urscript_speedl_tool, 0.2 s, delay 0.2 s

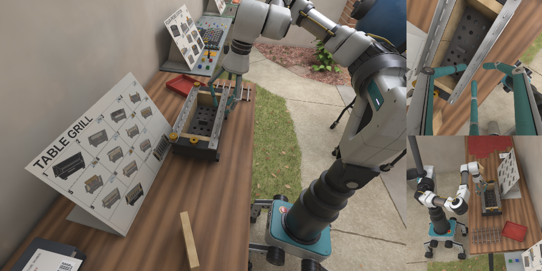R 85 437 600, -14 99 2, 97 14 -19, 44, tips 0 -27 199, 26 15 200, -25 14 199. Base. Camera 1462, 2 70 71, 100 -3 0

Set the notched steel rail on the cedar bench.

speedl(in_tool([0.001, 0.000, 0.002, 0.00, 0.00, 0.00]), a=5)
rq_move(191)
set_thumb([0.000, 0.000, 0.000])
set_index([0.000, 0.000, 0.000])
set_middle([0.000, 0.000, 0.000])
set_base([0.000, 0.000, 0.00])
